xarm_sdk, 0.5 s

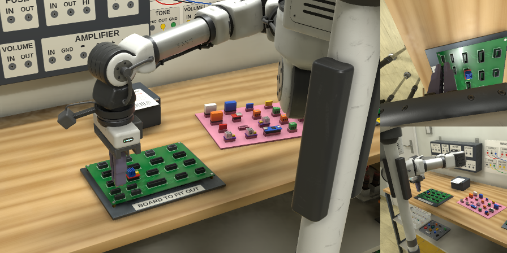R 567 115 67, 0 0 -100, 97 -25 0, 4. Base. Camera -144 604 628, 64 -61 -47, -68 -73 2
arm.set_servo_cartesian([567.2, 115.1, 66.6, -179.9, 0.1, 75.6])
arm.set_gripper_position(30)
base.move(0.0, 0.0, 0.0)

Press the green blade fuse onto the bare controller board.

arm.set_servo_cartesian([567.4, 116.0, 58.8, -180.2, 0.0, 75.9])
arm.set_gripper_position(0)
base.move(-0.1, 0.0, 0.0)
